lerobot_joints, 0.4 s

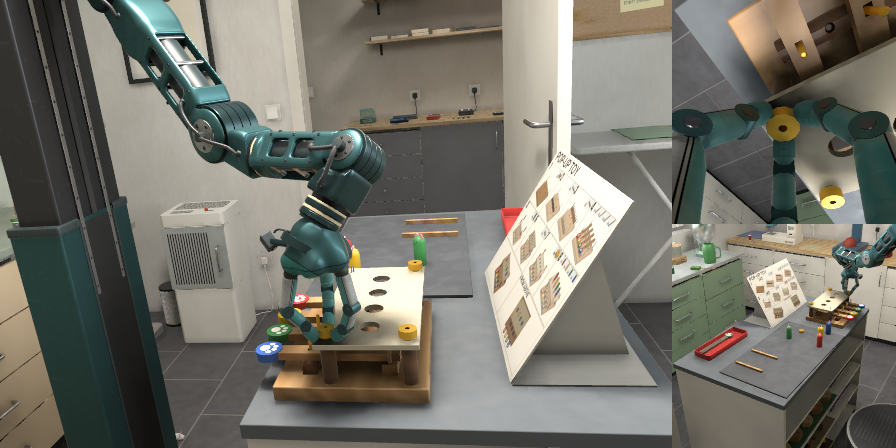R joints 29 34 56 -36 -108 -67, 443 -273 110, 1 0 -100, 85 53 1, 20, tips 0 -19 151, 15 9 152, -16 9 152. Torso joints 827. Base. Camera 612 -959 466, -19 94 -28, 98 17 -10
{"j1.pos": 29.2, "j2.pos": 34.0, "j3.pos": 55.8, "j4.pos": -36.0, "j5.pos": -107.5, "j6.pos": -66.6, "grip.pos": 14, "thumb_x.pos": 0.0, "thumb_y.pos": -19.2, "thumb_z.pos": 151.4, "index_x.pos": 15.0, "index_y.pos": 8.6, "index_z.pos": 151.6, "middle_x.pos": -16.0, "middle_y.pos": 9.2, "middle_z.pos": 151.7, "t1.pos": 827.1, "forward.pos": 0.0, "left.pos": 0.0, "turn_left.pos": 0.0}

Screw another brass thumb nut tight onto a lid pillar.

{"j1.pos": 29.6, "j2.pos": 35.8, "j3.pos": 52.6, "j4.pos": -34.3, "j5.pos": -109.9, "j6.pos": -61.3, "grip.pos": 15, "thumb_x.pos": 0.0, "thumb_y.pos": -21.0, "thumb_z.pos": 151.4, "index_x.pos": 16.4, "index_y.pos": 9.4, "index_z.pos": 151.4, "middle_x.pos": -16.6, "middle_y.pos": 9.3, "middle_z.pos": 152.3, "t1.pos": 827.0, "forward.pos": 0.0, "left.pos": 0.0, "turn_left.pos": 0.0}
